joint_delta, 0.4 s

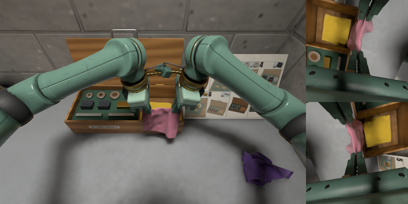R joints 61 26 -54 113 117 -134 32, 420 -74 221, 5 20 -98, 100 -2 5, 4. L joints 71 21 -68 108 111 -118 29, 419 17 218, 6 -21 -98, -100 1 -6, 4. Torso joints 390. Base. Head 0 50. Camera 126 0 603, 64 0 -77, 0 -100 0

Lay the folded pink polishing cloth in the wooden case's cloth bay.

R488503496515492504505501 L490503494514490504507502 B500500500
